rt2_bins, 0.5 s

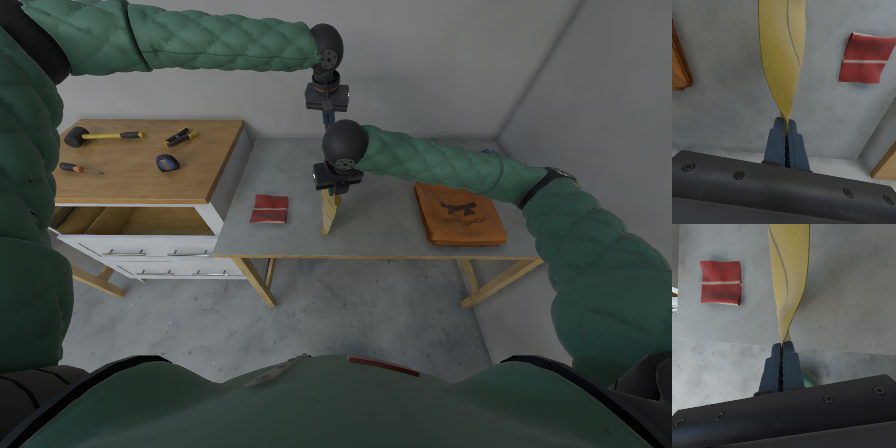R 585 8 1111, 36 12 -93, 26 -96 -3, 2. L 788 19 1181, 19 -3 -98, 17 99 0, 2. Base. Head 0 53. Camera 140 0 1552, 60 0 -80, 0 -100 0

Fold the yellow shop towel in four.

0 110 132 155 113 174 84 255 128 123 109 132 152 154 255 128 128 128 128 128
